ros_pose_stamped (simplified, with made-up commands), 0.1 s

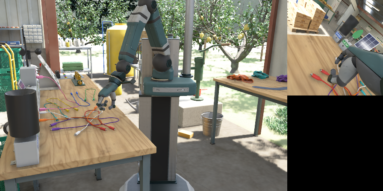R 394 -292 96, 9 -2 -100, 68 -73 8, 11, tips 17 28 106, 18 65 107, 6 44 75. Base. Camera 1569 -142 482, -97 2 -25, 2 100 1
pose: {position: {x: 0.3940, y: -0.2923, z: 0.0962}, orientation: {x: 0.929, y: 0.366, z: 0.040, w: 0.029}}
gripper: {position: 0.0113}
thumb: {thumb_x: 0.0174, thumb_y: 0.0281, thumb_z: 0.1065}
index: {index_x: 0.0177, index_y: 0.0652, index_z: 0.1073}
middle: {middle_x: 0.0064, middle_y: 0.0437, middle_z: 0.0748}
base: {forward: 0.0000, left: 0.0000, turn_left: 0.000}

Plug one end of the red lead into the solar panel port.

pose: {position: {x: 0.3951, y: -0.3036, z: 0.0788}, orientation: {x: 0.927, y: 0.374, z: 0.025, w: 0.021}}
thumb: {thumb_x: 0.0176, thumb_y: 0.0285, thumb_z: 0.1064}
index: {index_x: 0.0174, index_y: 0.0658, index_z: 0.1073}
middle: {middle_x: 0.0064, middle_y: 0.0441, middle_z: 0.0749}
